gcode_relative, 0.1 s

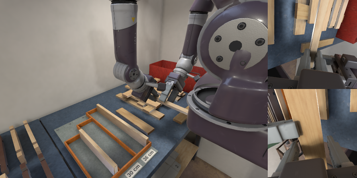R 293 -5 143, 1 71 -71, 0 -71 -71, 63. L 339 20 160, 1 -71 -71, 0 -71 71, 13. Base. Camera 31 448 456, 64 -63 -44, -71 -71 -2

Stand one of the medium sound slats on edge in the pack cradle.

T1 G91 G1 X0.4 Y-2.8 Z2.3
T2 G91 G1 X0.0 Y0.0 Z0.0 A0.0 B0.0 C0.0 S0.4
